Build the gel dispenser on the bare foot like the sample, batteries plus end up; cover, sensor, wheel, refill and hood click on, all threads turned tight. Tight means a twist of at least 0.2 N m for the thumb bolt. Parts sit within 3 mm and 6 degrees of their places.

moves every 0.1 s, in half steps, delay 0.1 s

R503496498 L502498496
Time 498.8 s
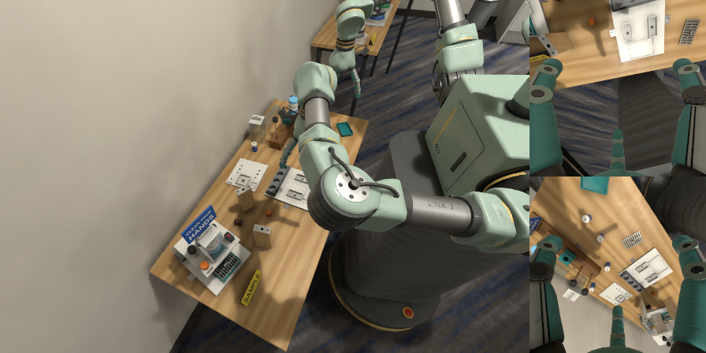C553 R558638456500600500486500401142t500418647i571541647m429541647e620552478 L522638372500600500514500599142t500582647i571459647m429459647e526588303

hold
R504496502
R507496512501504502500
R510494522502506503500
R517492532500510504500e529520518
R523494542500512504500e539528526
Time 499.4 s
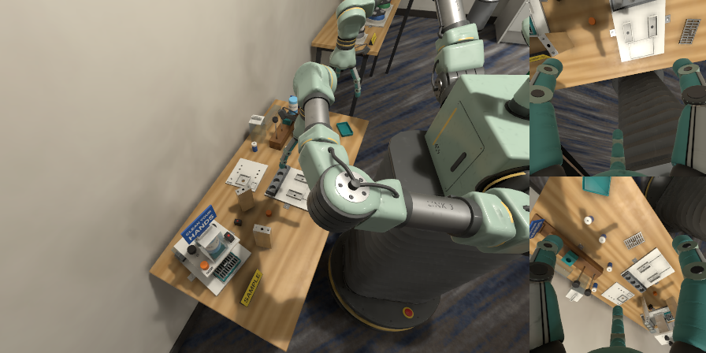C553 R559638458499600500484500401142t500418647i571541647m429541647e621553478 L522638372500600500514500599142t500582647i571459647m429459647e526588303

R528496551500514504500e546538531
R532498558500516504500e552544532
R535504559499516505500e557552534 L502498499
R537510559496516505500e555562535
R538518557495516503500e555574537
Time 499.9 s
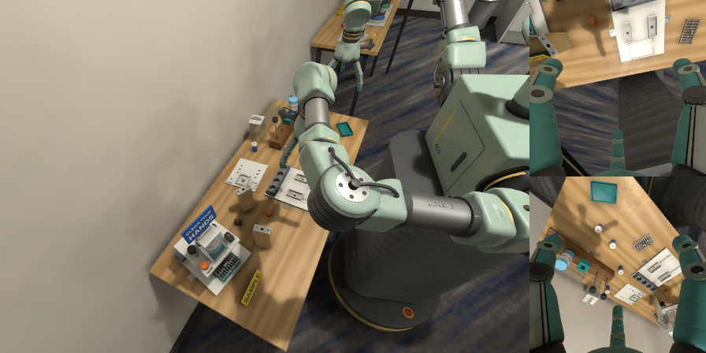C553 R564638470496600499474498404142t500418647i571541647m429541647e632560484 L522638372500600500514500599142t500582647i571459647m429459647e526588303

R536528553494516501500e548586539
R532536546492516502500e541596538
R527544538491514501500e531606537
R517552525490510499500e516612535
R507558512490506499500e502616531
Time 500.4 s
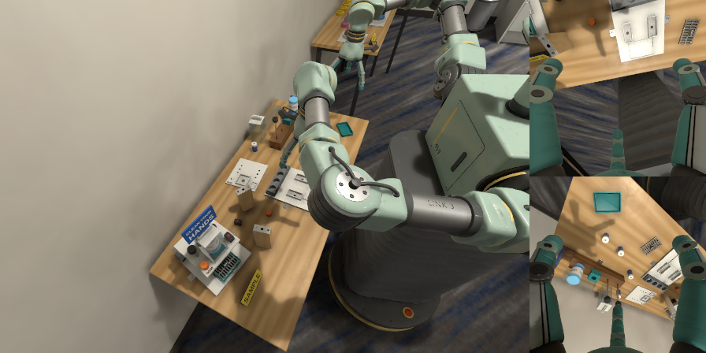C553 R570645480493600494463492407142t500418647i571541647m429541647e644578492 L522638372500600500514500599142t500582647i571459647m429459647e526588303

R496560500489504497500e486616527
R484558489489500497500e468620524
R470554476491496496500e450616518
R459548466494492497500e434610514
R450540458495488496500e419598508
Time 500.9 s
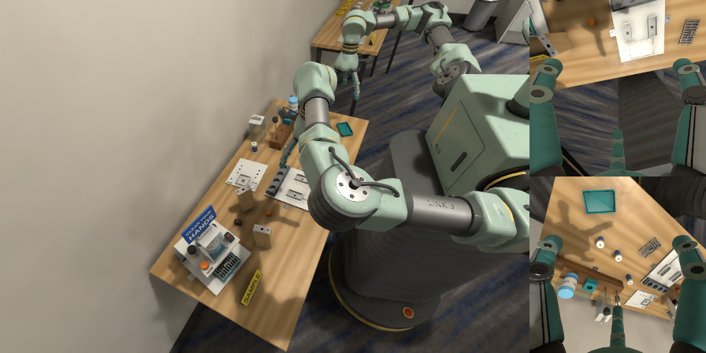C553 R568657479495599486462485409142t500418647i571541647m429541647e642601497 L522638372500600500514500599142t500582647i571459647m429459647e526588303

R442532453498486497500e408582501
R434520448502484496500e400564496
R432508445505484497500
R432498445508484498500
R435490445509484499500
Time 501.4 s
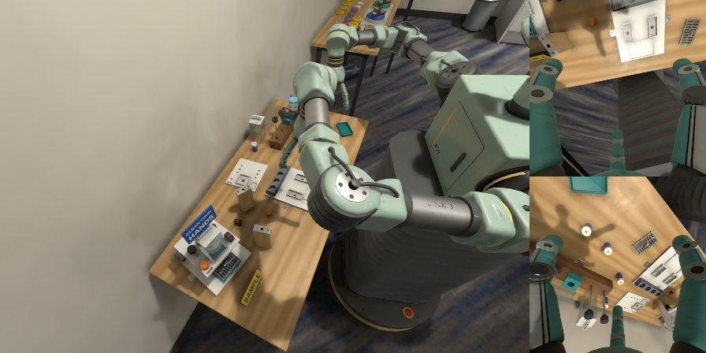C553 R555663470499599485471486405142t500418647i571541647m429541647e624617498 L522638372500600500514500599142t500582647i571459647m429459647e526588303

R439484448512484500500e404510480
R444480452512486500500e411498478
R450476458513488502500e417486477
R457474463513490502500
R465474468513490502500
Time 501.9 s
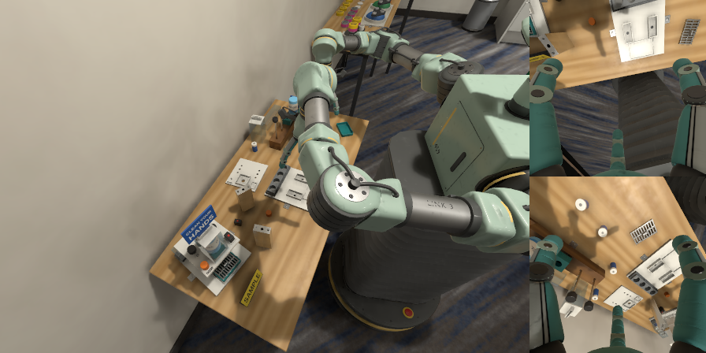C553 R543660461501600493481493402142t500418647i571541647m429541647e606619494 L522638372500600500514500599142t500582647i571459647m429459647e526588303

R470476473510492501500
R478482478507494500500
R486486485505496501500
hold
R499494494
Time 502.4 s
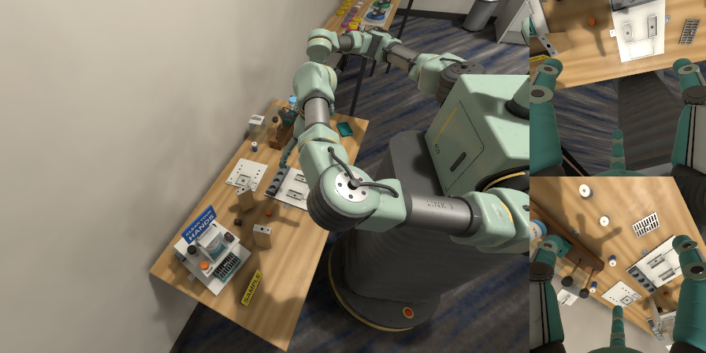C553 R537657457500600499486499401142t500418647i571541647m429541647e596616491 L522638372500600500514500599142t500582647i571459647m429459647e526588303

hold
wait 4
R502494496
R504494495
hold
hold
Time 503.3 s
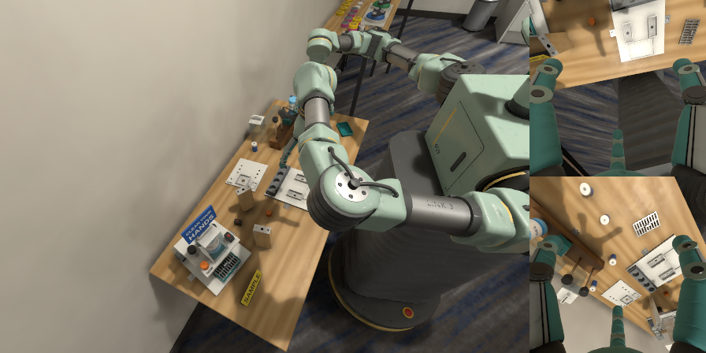C553 R537656456500600500486500401142t500418647i571541647m429541647e596616491 L522638372500600500514500599142t500582647i571459647m429459647e526588303

hold
R492498495t500504500i497498500m503498500 L502492480t500496500i496502500m504502500
R480504493t500512500i490494500m510494500 L501490458t500488500i489506500m511506500
R459534489i490494500m510494500 L501508418t500488500i490506500
R442568485502500499500t500510500i491495500m509495500 L497534381t500490500i491506500m509506500
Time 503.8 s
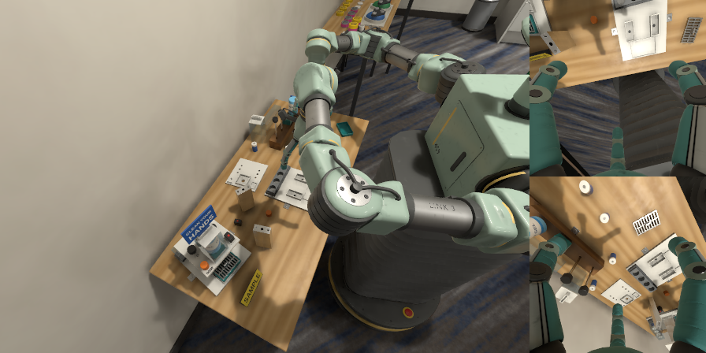C553 R535657456500600499486499401132t500426647i564537647m436537647e594616490 L522637369500600500514500599132t500574647i564463647m436463647e526588300

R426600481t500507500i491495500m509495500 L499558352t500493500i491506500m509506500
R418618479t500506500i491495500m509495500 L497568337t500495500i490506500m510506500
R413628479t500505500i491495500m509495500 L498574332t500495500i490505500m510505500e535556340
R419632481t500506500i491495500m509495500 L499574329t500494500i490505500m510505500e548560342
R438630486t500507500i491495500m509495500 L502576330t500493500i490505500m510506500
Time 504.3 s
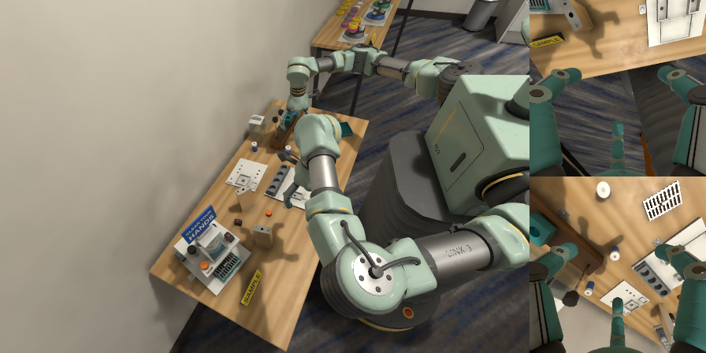C553 R519678452501600500486500401105t500437647i551530647m449530647e584626483 L520649339500600500514500599104t500564647i550471647m450471647e529595273

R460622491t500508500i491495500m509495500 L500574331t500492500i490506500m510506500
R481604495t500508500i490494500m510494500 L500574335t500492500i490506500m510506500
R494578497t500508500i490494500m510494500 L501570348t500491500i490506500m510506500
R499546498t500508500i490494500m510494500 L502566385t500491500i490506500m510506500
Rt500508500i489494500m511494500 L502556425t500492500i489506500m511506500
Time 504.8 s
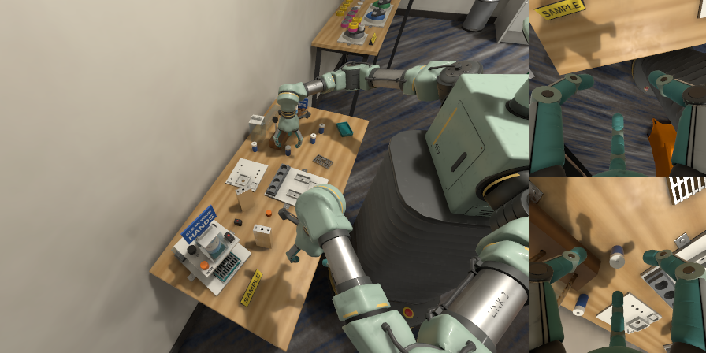C553 R512700451501600500486500401076t500449647i538522647m462522647e578639475 L519665306500600500514499599074t500551647i536479647m464479647e544605243

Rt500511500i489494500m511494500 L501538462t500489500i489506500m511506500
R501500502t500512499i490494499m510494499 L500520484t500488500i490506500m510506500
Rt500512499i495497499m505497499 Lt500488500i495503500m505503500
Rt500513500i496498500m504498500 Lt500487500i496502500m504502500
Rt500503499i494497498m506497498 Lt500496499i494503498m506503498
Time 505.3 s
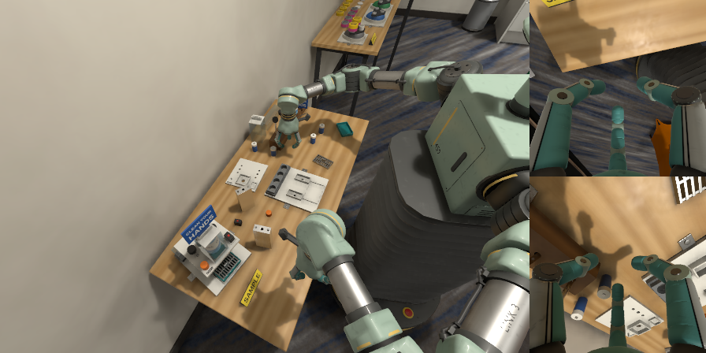C553 R512702451500600500486500401046t500465646i525514646m475514646e579641474 L519671299500600500514500599043t500535647i523487647m477487647e550609236

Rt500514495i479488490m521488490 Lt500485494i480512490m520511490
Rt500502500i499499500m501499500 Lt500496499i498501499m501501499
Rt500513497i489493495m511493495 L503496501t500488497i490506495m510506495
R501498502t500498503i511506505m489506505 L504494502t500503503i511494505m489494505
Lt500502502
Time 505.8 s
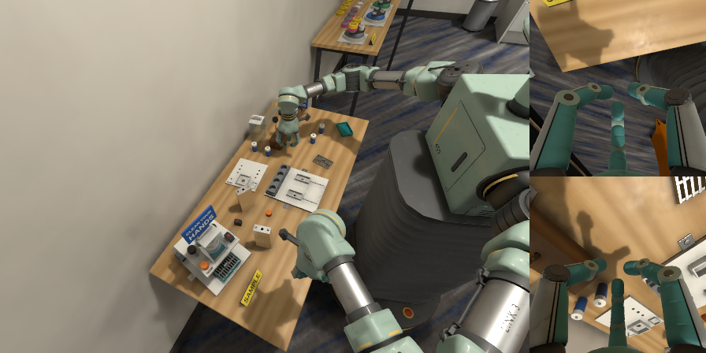C553 R512702451500600500486500401020t500477644i514508643m486508643e579641474 L519671299500600500514500599017t500521644i512493643m488493643e550609236

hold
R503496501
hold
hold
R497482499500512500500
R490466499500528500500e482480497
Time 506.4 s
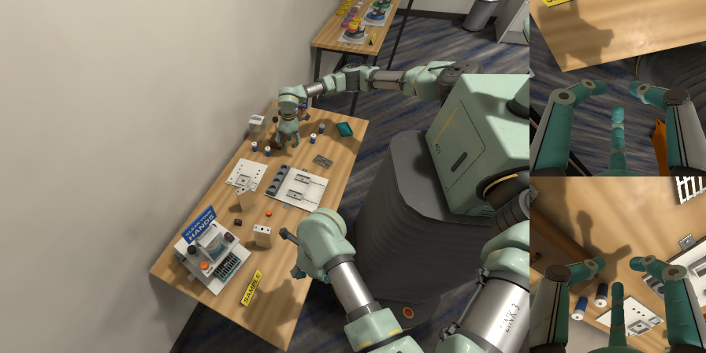C553 R512702451500600500486500401037t500473647i523513647m477513647e579641475 L519671299500600500514500599034t500525646i522488647m478487647e550609236

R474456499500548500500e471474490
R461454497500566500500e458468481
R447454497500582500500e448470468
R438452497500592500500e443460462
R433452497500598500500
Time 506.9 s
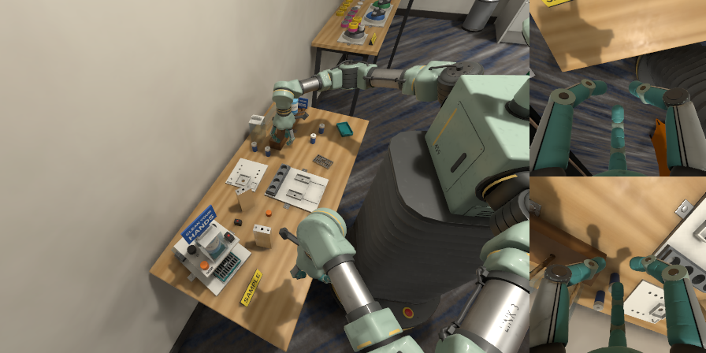C553 R506695451500600500454500411037t500473647i523513647m477513647e573636473 L519671299500600500514500599034t500525647i522488647m478487647e550609236

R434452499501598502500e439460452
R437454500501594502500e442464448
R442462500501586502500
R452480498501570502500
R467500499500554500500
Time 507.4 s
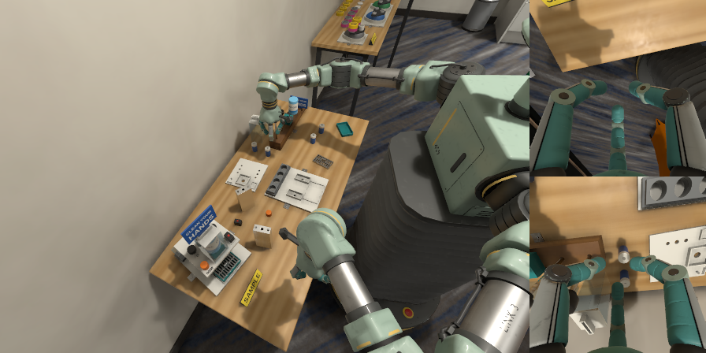C553 R493686451500600500409500459037t500473647i523513647m477513647e562628464 L519671299500600500514500599034t500525647i522488647m478487647e550609236

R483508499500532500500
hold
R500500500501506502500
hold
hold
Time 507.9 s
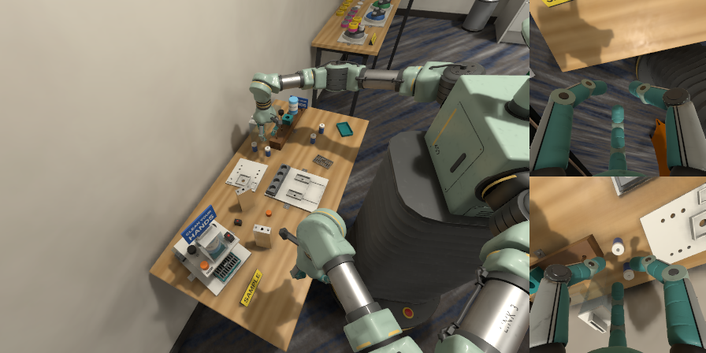C553 R488687451500600500402500482037t500473647i523513647m477513647e558628459 L519671299500600500514500599034t500525647i522488647m478487647e550609236

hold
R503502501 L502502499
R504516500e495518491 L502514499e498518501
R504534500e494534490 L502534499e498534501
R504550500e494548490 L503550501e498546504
